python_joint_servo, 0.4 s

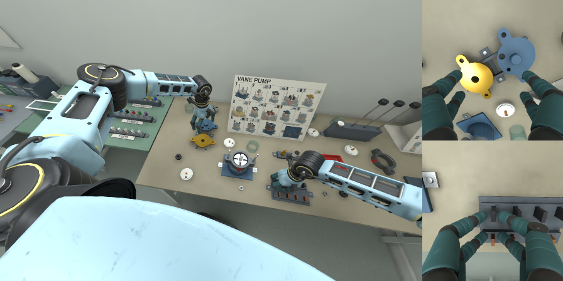R joints 73 50 -109 109 -112 65 -37, 392 -191 818, 0 0 -100, 23 -97 0, 15, tips 18 -15 131, 19 15 131, -19 15 131, -19 -15 131. L joints 86 38 -110 76 -87 67 20, 542 235 881, 0 0 -100, 95 -31 0, 88, tips 19 52 131, 19 -52 131, -19 -53 131, -19 53 131. Torso joints 757. Base. Head 21 57. Camera 120 26 1444, 51 20 -84, 37 -93 0
right.servo_j([1.276, 0.871, -1.896, 1.903, -1.961, 1.128, -0.648])
right.gripper.move(0.015)
right.move_thumb(0.018, -0.015, 0.131)
right.move_index(0.019, 0.015, 0.131)
right.move_middle(-0.019, 0.015, 0.131)
right.move_ring(-0.019, -0.015, 0.131)
left.servo_j([1.505, 0.666, -1.928, 1.327, -1.524, 1.171, 0.349])
left.gripper.move(0.088)
left.move_thumb(0.019, 0.052, 0.131)
left.move_index(0.019, -0.052, 0.131)
left.move_middle(-0.019, -0.053, 0.131)
left.move_ring(-0.019, 0.053, 0.131)
torso.move(0.757)
base.move(0.000, 0.000, 0.000)
head.move(0.375, 0.991)

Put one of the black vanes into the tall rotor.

right.gripper.move(0.000)
right.move_thumb(0.018, -0.007, 0.131)
right.move_index(0.019, 0.008, 0.131)
right.move_middle(-0.019, 0.005, 0.131)
right.move_ring(-0.019, -0.007, 0.131)
